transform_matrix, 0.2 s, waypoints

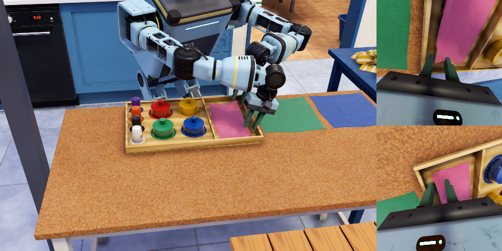R 591 -72 52, -14 -29 -95, -42 -85 32, 27. L 411 18 52, -13 -28 -95, -44 -84 31, 27. Base. Camera 1418 -899 838, -69 46 -57, 55 83 0
right matrix: 0.897 -0.420 -0.139 0.591 -0.443 -0.850 -0.287 -0.072 0.003 0.318 -0.948 0.052; gripper: 0.027
left matrix: 0.890 -0.435 -0.133 0.411 -0.455 -0.845 -0.281 0.018 0.010 0.311 -0.950 0.052; gripper: 0.027
base: 0.000 0.000 0.000

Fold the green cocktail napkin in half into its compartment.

right matrix: 0.897 -0.428 -0.114 0.589 -0.443 -0.861 -0.252 -0.070 0.009 0.276 -0.961 0.072; gripper: 0.030
left matrix: 0.890 -0.440 -0.116 0.411 -0.455 -0.855 -0.247 0.020 0.009 0.273 -0.962 0.071
